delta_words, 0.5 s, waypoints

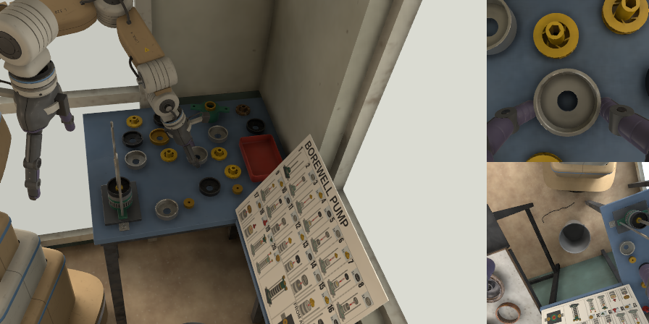R -235 637 548, 0 100 0, 14 0 99, 126, tips 0 -74 146, 0 74 147. L -17 1056 950, 36 93 9, 26 0 -97, 51, tips 0 34 146, 0 -34 146. Base. Camera 1080, 8 75 66, 99 -11 0

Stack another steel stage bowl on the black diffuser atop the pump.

R right 0 tipaway 0 L left 95 up 158 near 54 tipaway 0 close 15t500487497i500519496
